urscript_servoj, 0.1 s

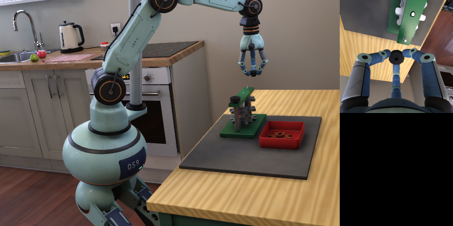R joints -53 26 78 -9 70 -120, 337 432 207, 0 1 -100, -100 7 0, 30, tips 0 -22 146, 20 12 146, -20 11 146. Torso joints 161. Base. Camera 1054 -973 587, -61 73 -31, 79 60 -12
servoj([-0.9207, 0.4478, 1.3526, -0.1582, 1.2246, -2.1030])
rq_move(202)
set_thumb([0.000, -0.022, 0.146])
set_index([0.020, 0.012, 0.146])
set_middle([-0.020, 0.011, 0.146])
set_torso([0.161])
set_base([0.000, 0.000, 0.0000])

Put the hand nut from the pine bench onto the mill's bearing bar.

servoj([-0.9089, 0.3887, 1.4447, -0.1584, 1.1928, -2.5720])
rq_move(228)
set_thumb([0.000, -0.012, 0.142])
set_index([0.007, 0.004, 0.140])
set_middle([-0.006, 0.003, 0.140])
